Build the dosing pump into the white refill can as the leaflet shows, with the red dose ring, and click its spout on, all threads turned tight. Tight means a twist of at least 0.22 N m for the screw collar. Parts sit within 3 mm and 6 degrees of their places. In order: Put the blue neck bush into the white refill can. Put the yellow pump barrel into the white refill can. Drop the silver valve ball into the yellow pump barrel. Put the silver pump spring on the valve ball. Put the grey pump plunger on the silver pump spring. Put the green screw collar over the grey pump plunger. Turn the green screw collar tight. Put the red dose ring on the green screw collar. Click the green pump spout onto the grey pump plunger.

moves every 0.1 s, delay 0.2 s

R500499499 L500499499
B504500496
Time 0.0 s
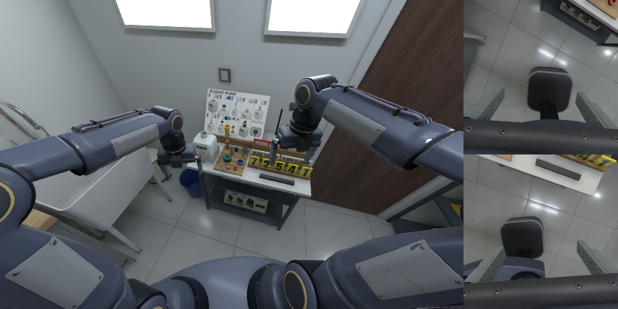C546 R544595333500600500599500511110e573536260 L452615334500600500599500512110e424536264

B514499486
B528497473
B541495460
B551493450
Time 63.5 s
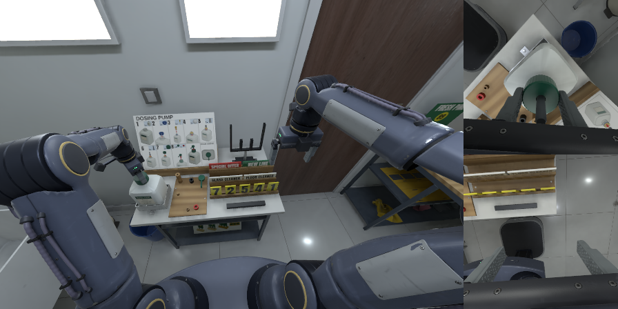C546 R544595332500600500599500511110e573536260 L396640347499600500443500582052e421545282

L500500499500555500500
L500500499500555500500
L500500499500555500500
L500500500500555500500
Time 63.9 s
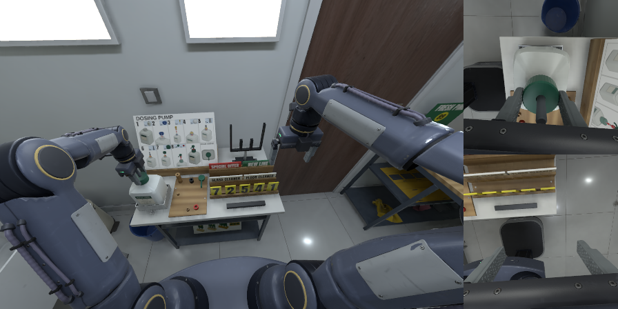C546 R544595332500600500599500511110e573536260 L396640347500600500518500598052e417545280

L500500500500553500500
L500500500500553500500
L500500499500554500500
L500500499500554500500
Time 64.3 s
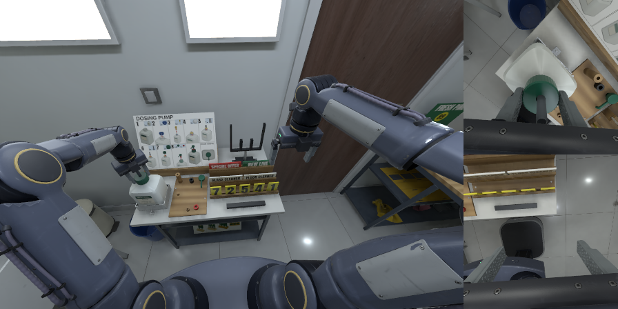C546 R544595332500600500599500511110e573536260 L396640347500600500583500556052e412547279

L500500499500554500500
L500500500500554500500
L500500500500554500500
L500500499501554500500
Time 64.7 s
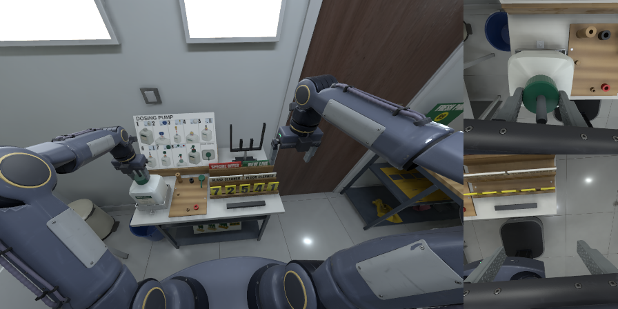C546 R544595332500600500599500511110e573536260 L396640347500600499598499480052e408548277

L500500499501551500500
L500500500501543500500
L501500500500534500500
L501500500500530500500
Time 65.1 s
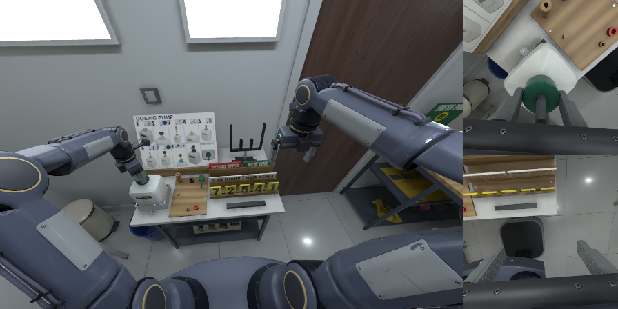C546 R544595332500600500599500511110e573536260 L396640347501600499560499420052e405549276

L500499499500528500500
L500499499501519500500
hold
L500500500500504500500
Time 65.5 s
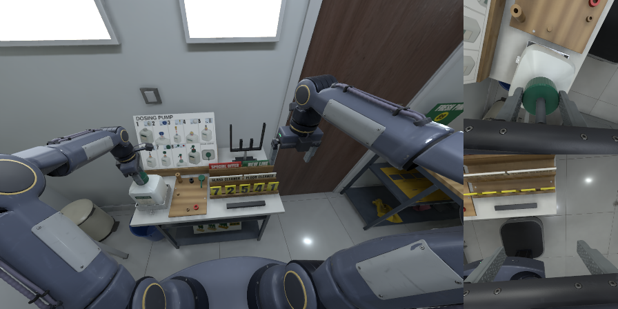C546 R544595332500600500599500511110e573536260 L396640347500600500530500405053e403550276

hold
hold
L499500499500502500510
hold
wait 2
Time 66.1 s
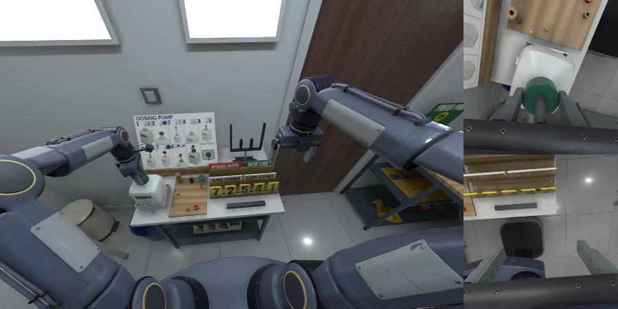C546 R544595333500600500599500511110e573536260 L396640347501600500529499404052e403550276

L500497499
L502485499500499500500
L504474500500497500475
L511474500500494500500
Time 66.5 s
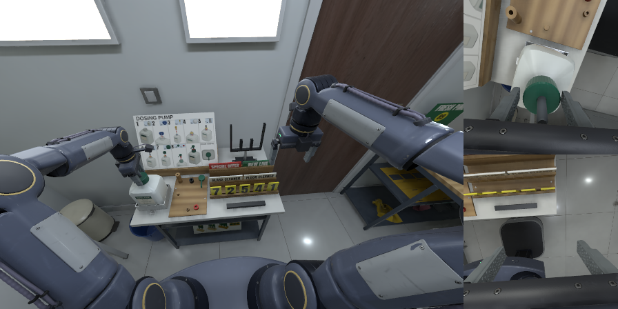C546 R544595332500600500599500511110e573536259 L396639347500600499527499404063e403550275

L519483501500491500500
L530497501500488501500
L539510498500487500500
L544521494500487500500
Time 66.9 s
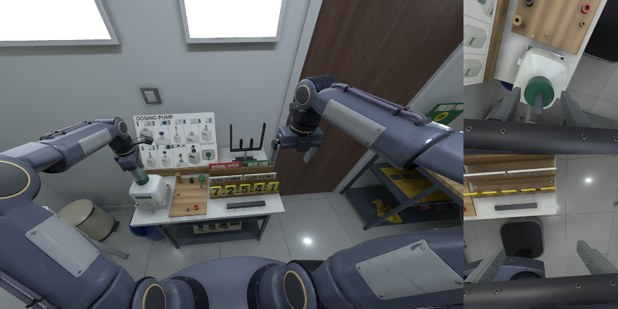C546 R544595332500600500599500511110e573536260 L401630348500600500537500407046e407547274

L543526490500486500500
L543530488500485500500
L540530487501486500500
L540531486500486500500e509503512
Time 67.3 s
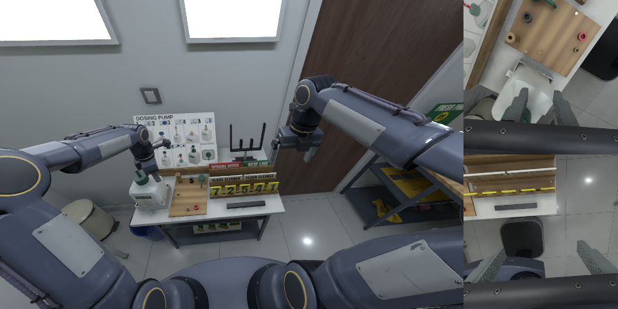C546 R544595332500600500599500511110e573536259 L419640346500600499555500417038e411546277

L539532485500485500500
L538533486500485500500
L536534486500486500500
L534537487500487500500
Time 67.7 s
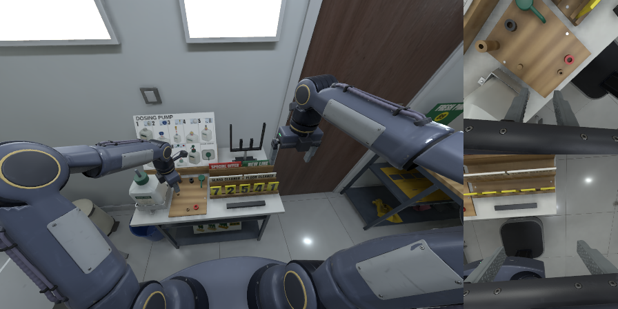C546 R544595332500600500599500511110e573536259 L436654340499600500572500430038e417547283

L529539489500488500500
L520536492500489500500
L511529495501490499500
L505516497501494499500
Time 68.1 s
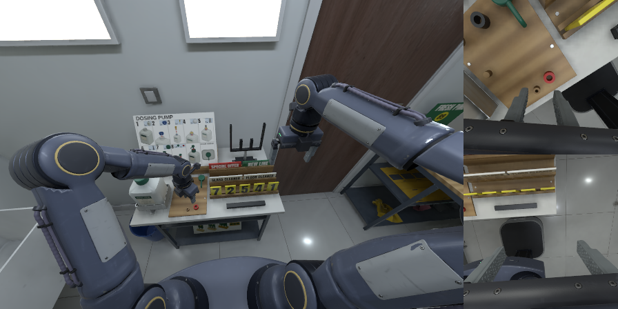C546 R544595332500600500599500511110e573536259 L449670336499600499583500444038e425552293

L501505499
hold
hold
hold
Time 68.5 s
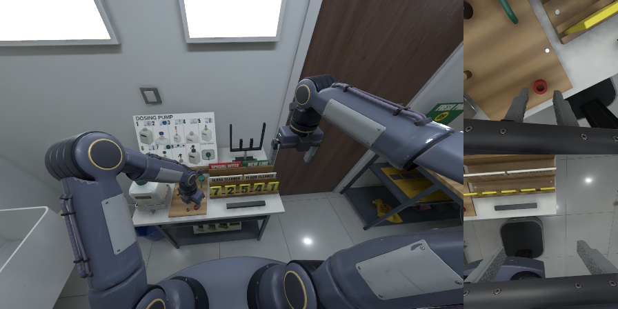C546 R544595332500600500599500511110e573536259 L451676335500600500587500451038e427554296

hold
hold
L499499499
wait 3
L500510499
L500521499
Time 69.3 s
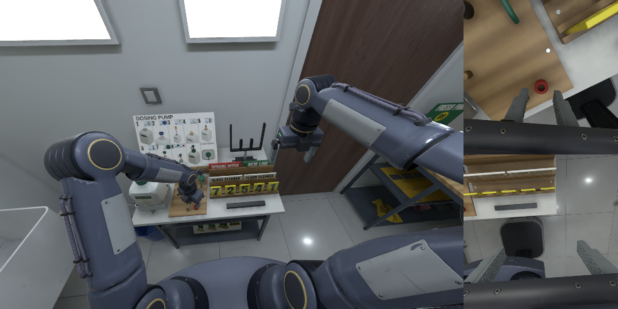C546 R544595332500600500599500511110e573536259 L451676335500600500587500451038e427553296

L500520499
L500513499
L500505499
L500502499
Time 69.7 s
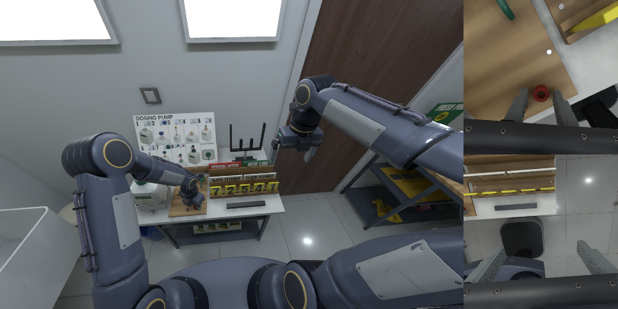C546 R544595332500600500599500511110e573536259 L451683335500600500587500451038e429558301

hold
L500499499500500500482
L500499499
hold
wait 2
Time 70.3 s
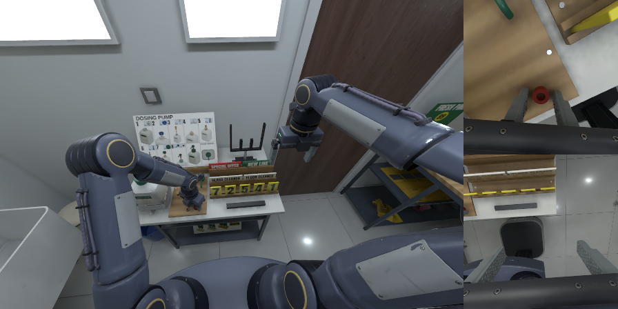C546 R544595332500600500599500511110e573536259 L451684335500600500587500451038e429558301

hold
hold
hold
L498489503500500500495
L496476507
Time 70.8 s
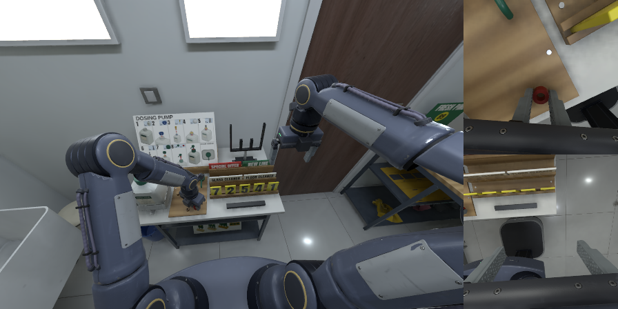C546 R544595332500600500599500511110e573536259 L451684335500600500587500451023e429558301

L493463514
L491454520
L490451522
L489452522
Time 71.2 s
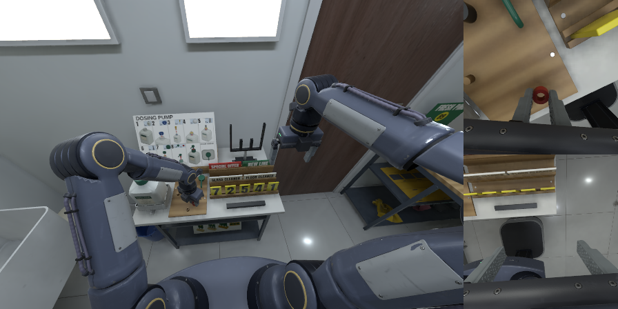C546 R544595332500600500599500511110e573536259 L449672339500600500587500451023e424553294

L484451521
L479451518
L472454513
L467457508
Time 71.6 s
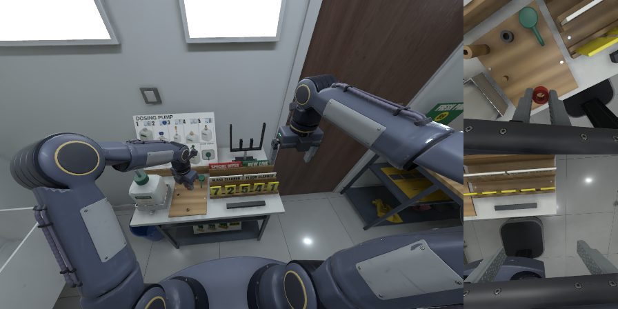C546 R544595332500600500599500511110e573536259 L443652349500600500587500451023e420548287

L461462503
L457465499
L454468496
L453471493
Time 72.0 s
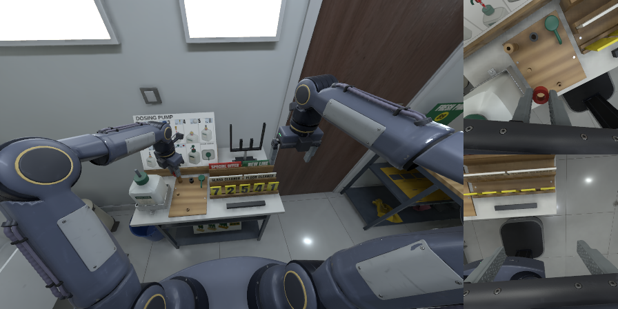C546 R544595332500600500599500511110e573536259 L428634352500600500587500451023e416545279

L452474492
L450477491
L456485492
L463492493
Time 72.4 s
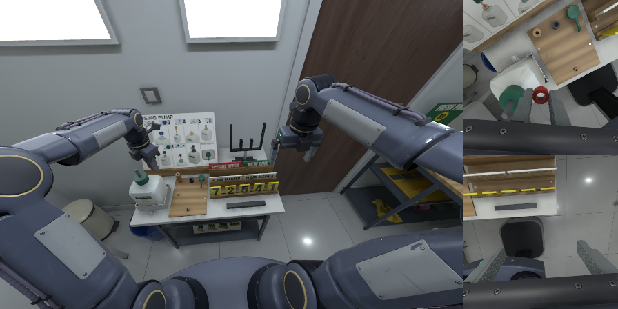C546 R544595332500600500599500511110e573536259 L409622349500600500587500451023e411544273

L478502495
L491507497
L498506499
L500502499
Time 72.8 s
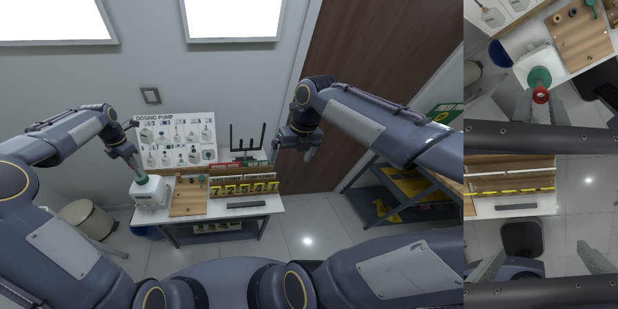C546 R544595332500600500599500511110e573536260 L396621347500600500587500451023e409545272

hold
hold
hold
hold
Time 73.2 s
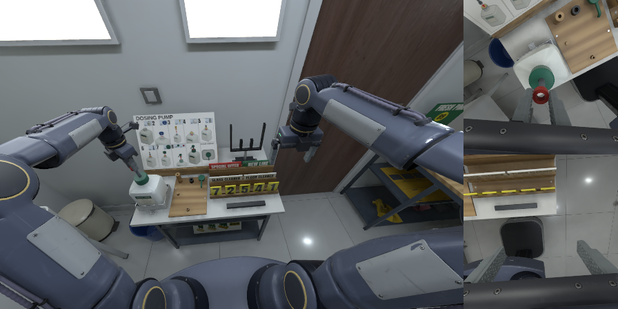C546 R544595332500600500599500511110e573536259 L395622347500600500587500451023e409545272

L501499499
hold
L501500499
L501500499
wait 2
L501500499
L502502499
L501504499
L500507499
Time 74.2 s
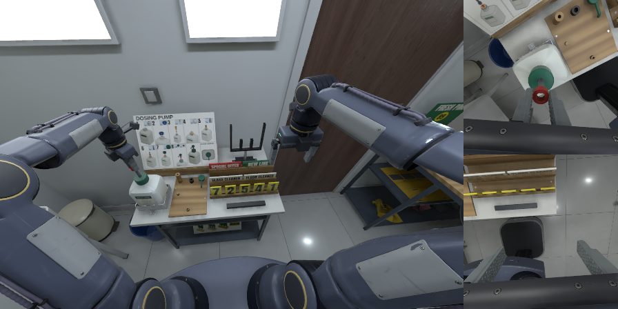C546 R544595332500600500599500511110e573536259 L396622347500600500587500451023e409545272

L500513499
L500519499
L500522499
L500521499
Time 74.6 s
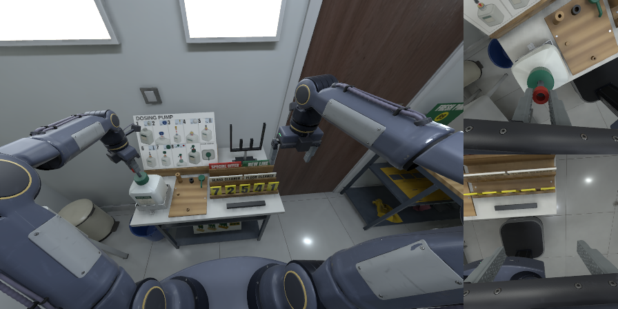C546 R544595332500600500599500511110e573536260 L396627347500600500587500451023e408546273

L501514499
L500507499501500500511
L500502499
hold
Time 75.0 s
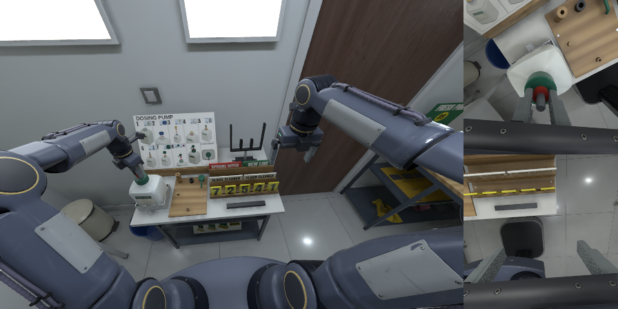C546 R544595332500600500599500511110e573536259 L396634347500600500587500451023e407547275

hold
hold
hold
hold
